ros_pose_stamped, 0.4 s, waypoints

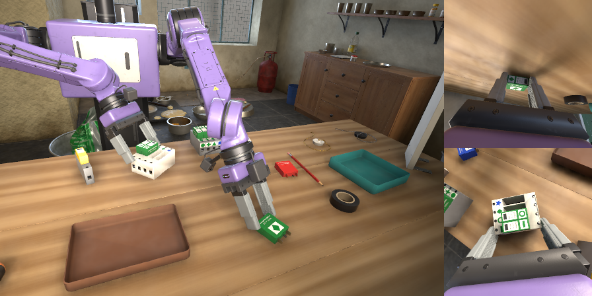R 478 107 42, 37 45 -82, 77 -64 0, 89. L 745 341 21, 48 30 -83, -53 85 0, 44. Camera 1096 146 382, -85 25 -47, 24 97 7
right_pose: {position: {x: 0.4782, y: 0.1074, z: 0.0418}, orientation: {x: -0.862, y: -0.406, z: -0.274, w: 0.130}}
right_gripper: {position: 0.0895}
left_pose: {position: {x: 0.7450, y: 0.3413, z: 0.0207}, orientation: {x: -0.261, y: 0.919, z: 0.083, w: 0.283}}
left_gripper: {position: 0.0438}

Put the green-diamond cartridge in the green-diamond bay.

right_pose: {position: {x: 0.4784, y: 0.1067, z: 0.0402}, orientation: {x: -0.864, y: -0.403, z: -0.272, w: 0.129}}
right_gripper: {position: 0.0780}
left_pose: {position: {x: 0.7181, y: 0.3241, z: 0.1009}, orientation: {x: -0.283, y: 0.935, z: 0.065, w: 0.205}}
left_gripper: {position: 0.0300}
